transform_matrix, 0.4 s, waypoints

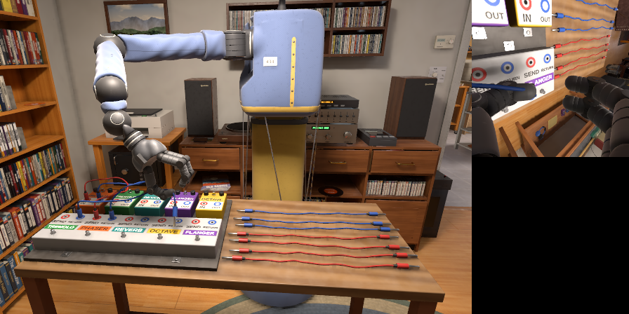R 802 -308 172, 5 66 -75, 5 74 67, 37, tips 0 -31 159, 15 28 160, -15 29 160. Base. Camera 1542 -36 537, -94 -13 -33, -13 99 -1
matrix: -0.998 0.046 0.052 0.802 0.069 0.744 0.665 -0.308 -0.008 0.667 -0.745 0.172; gripper: 0.037; thumb: 0.000 -0.031 0.159; index: 0.015 0.028 0.160; middle: -0.015 0.029 0.160
base: 0.000 0.000 0.000

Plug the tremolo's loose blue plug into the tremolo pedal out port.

matrix: -0.926 -0.375 0.042 0.801 -0.281 0.758 0.588 -0.308 -0.253 0.533 -0.808 0.174; gripper: 0.035; thumb: 0.000 -0.030 0.159; index: 0.015 0.029 0.160
